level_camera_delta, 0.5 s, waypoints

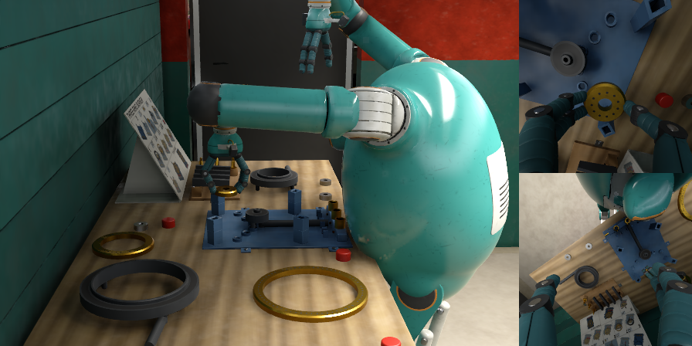R 155 224 1795, 0 100 0, -48 0 -88, 126, tips 0 -75 146, 12 74 147, -12 74 147. L -90 525 1671, -1 100 1, -96 0 -28, 48, tips 0 33 145, 12 -33 146, -12 -32 146. Base. Camera 628, 0 28 96, 100 0 0

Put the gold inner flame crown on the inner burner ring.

R500500500 L578511466500529499485t500479494i500518496m500517496 B500500500
